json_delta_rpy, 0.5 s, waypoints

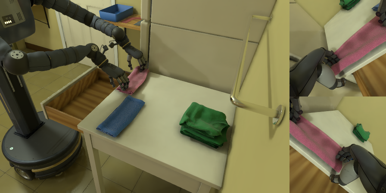R 635 77 822, 13 1 -99, 99 8 13, 51, tips 15 14 124, 21 80 125, 4 80 126, -13 81 122, -28 83 110. L 643 278 820, 12 -1 -99, -99 9 -12, 52, tips 15 -13 124, 21 -81 126, 5 -81 125, -13 -80 122, -28 -82 110. Base. Camera 1050 -684 1422, -27 74 -61, 93 36 4

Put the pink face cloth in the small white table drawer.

{"right": {"position": {"x": -14.4, "y": -0.4, "z": -2.5}, "rotation": {"roll": 0.3, "pitch": -2.7, "yaw": -0.9}, "thumb": {"thumb_x": 0.1, "thumb_y": 0.3, "thumb_z": 0.0}, "index": {"index_x": 0.0, "index_y": 0.0, "index_z": 0.9}, "middle": {"middle_x": 0.0, "middle_y": -0.6, "middle_z": 0.1}, "ring": {"ring_x": 0.0, "ring_y": -0.3, "ring_z": 0.0}, "little": {"little_x": 0.0, "little_y": -0.4, "little_z": 0.0}}, "left": {"position": {"x": -10.8, "y": -1.6, "z": -3.1}, "rotation": {"roll": -0.4, "pitch": -3.3, "yaw": -1.0}, "grip": 0.53, "thumb": {"thumb_x": 0.2, "thumb_y": -0.7, "thumb_z": 0.0}, "index": {"index_x": 0.0, "index_y": 1.0, "index_z": 0.1}, "middle": {"middle_x": -1.0, "middle_y": 1.0, "middle_z": 0.0}, "ring": {"ring_x": 0.1, "ring_y": 0.4, "ring_z": 0.0}, "little": {"little_x": 0.1, "little_y": 0.2, "little_z": 0.0}}, "base": {"forward": 0.1, "left": 0.0, "turn_left": 0.0}}
